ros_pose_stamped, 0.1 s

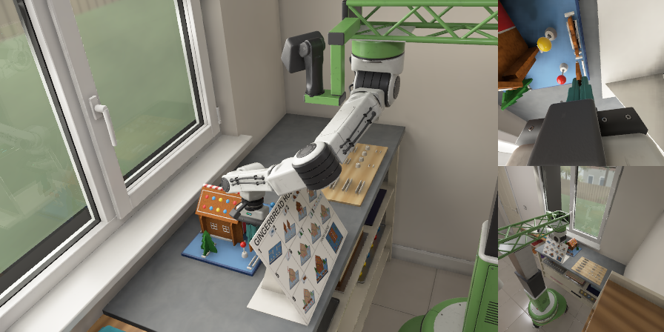R 637 281 94, -1 20 -98, -100 -1 0, 5. Base. Camera 37 1234 1052, 45 -73 -52, -88 -46 -11
pose: {position: {x: 0.6367, y: 0.2810, z: 0.0941}, orientation: {x: -0.705, y: 0.702, z: 0.071, w: 0.068}}
gripper: {position: 0.0048}
base: {forward: 0.0000, left: 0.0000, turn_left: 0.000}

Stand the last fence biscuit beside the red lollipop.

pose: {position: {x: 0.6350, y: 0.2987, z: 0.0708}, orientation: {x: -0.706, y: 0.701, z: 0.071, w: 0.071}}
gripper: {position: 0.0004}
base: {forward: 0.0001, left: 0.0000, turn_left: 0.000}
